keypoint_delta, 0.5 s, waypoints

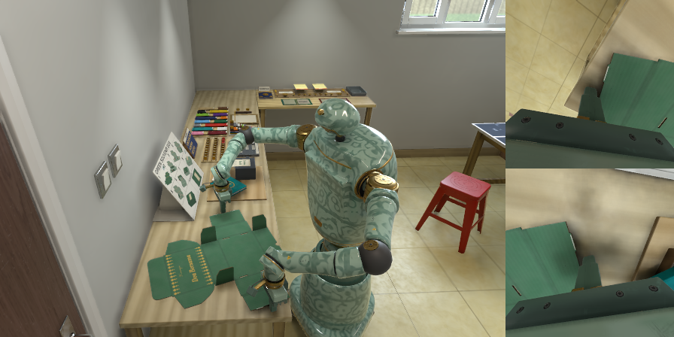R -142 970 1276, 0 100 1, -38 -1 93, 0. L 66 970 741, 1 100 -1, -36 1 93, 0. Base. Camera 990, 0 50 86, 100 0 0

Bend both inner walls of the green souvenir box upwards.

R505497488501500498501501498 L496497512497501508500501499 B500500500
